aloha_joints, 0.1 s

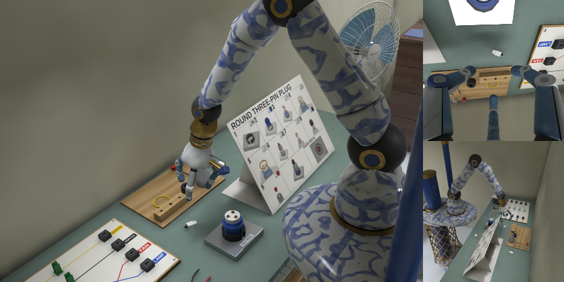R joints -12 28 0 121 9 18 -54, 497 108 130, 22 10 -97, 51 84 20, 71, tips 0 -44 147, 38 22 147, -37 22 146. Torso joints 588. Base. Camera -148 714 795, 58 -63 -51, -76 -64 -8
[-0.206, 0.484, 0.008, 2.104, 0.157, 0.315, -0.945, 0.50, 0.000, -0.044, 0.147, 0.038, 0.022, 0.147, -0.037, 0.022, 0.146, 0.588, 0.000, 0.000, 0.000]

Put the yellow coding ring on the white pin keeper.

[-0.243, 0.604, -0.051, 1.877, 0.147, 0.424, -0.917, 0.50, 0.000, -0.044, 0.147, 0.037, 0.021, 0.147, -0.038, 0.022, 0.146, 0.589, 0.000, 0.000, 0.000]
